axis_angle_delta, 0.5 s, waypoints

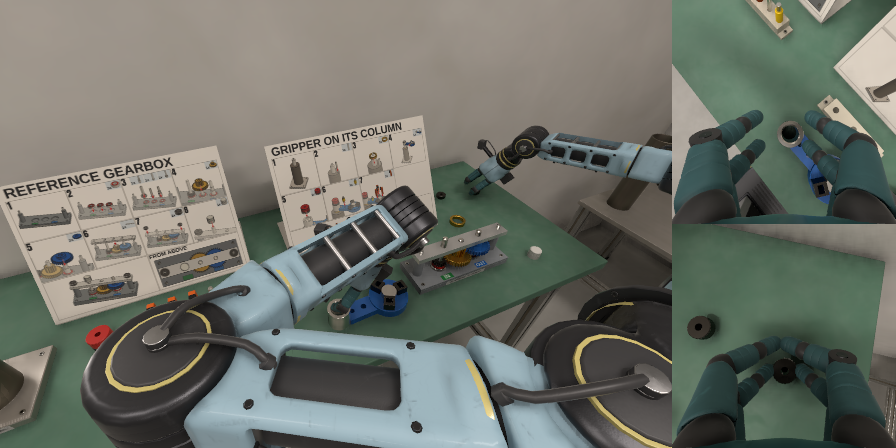R 671 -292 26, 49 12 -86, 25 -97 0, 0, tips 19 -10 127, 19 4 125, -19 19 130, -19 -18 131. L 402 289 126, 32 36 -88, 76 -65 0, 42, tips 19 29 131, 19 -29 131, -19 -29 131, -19 29 131. Base. Camera 71 406 588, 70 -27 -66, -38 -93 -3

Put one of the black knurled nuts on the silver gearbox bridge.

right position: -1.8 1.3 2.4; rotation: 0.00 0.03 1.00 3.1; thumb: 0.0 0.2 -0.1; index: 0.0 -0.4 -0.2; middle: 0.0 -2.0 -0.8; ring: 0.0 2.0 -0.9
left position: 0.0 0.0 0.0; gripper: 4.3; thumb: 0.0 0.0 0.0; index: 0.0 0.0 0.0; middle: 0.0 0.0 0.0; ring: 0.0 0.0 0.0
base: 0.0 0.0 0.0
